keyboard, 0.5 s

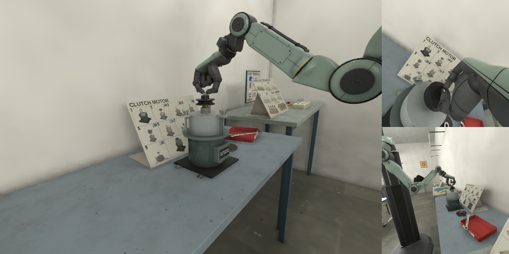R 56 48 720, -8 99 7, -71 -10 70, 4, tips 22 39 129, 24 69 131, 8 54 75, -13 51 67. Base. Camera 337, -1 24 97, 100 4 0

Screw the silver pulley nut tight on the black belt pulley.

> d3 f1 s2 e44 x4
